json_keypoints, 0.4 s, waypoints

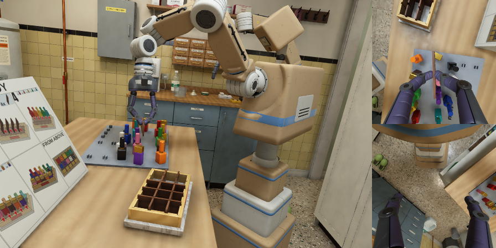R 279 50 1140, 0 0 -100, 0 100 0, 126, tips 0 -74 146, 0 74 147. L 188 598 1002, -19 9 -98, 54 84 -3, 0, tips 0 7 145, 0 -7 146. Base. Camera -418 1071 1223, 64 -72 -27, -73 -68 10
{"right": {"points": [279.3, 50.7, 1259.7, 278.9, -22.6, 1139.9, 278.9, 123.5, 1139.6], "thumb": [0.0, -74.4, 146.1], "index": [0.0, 73.6, 146.7]}, "left": {"points": [210.6, 587.6, 1119.3, 193.1, 606.6, 1001.7, 182.4, 589.7, 1002.3], "thumb": [0.0, 7.3, 144.7], "index": [0.0, -6.6, 145.8]}, "base": [0.0, 0.0, 0.000]}

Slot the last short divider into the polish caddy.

{"right": {"points": [279.2, 50.5, 1259.7, 279.1, -22.7, 1139.9, 279.0, 123.4, 1139.6]}, "left": {"points": [130.3, 626.6, 1115.8, 104.5, 633.4, 998.4, 103.4, 613.5, 999.2], "thumb": [0.0, -12.4, 133.1], "index": [0.0, 24.4, 125.9]}}
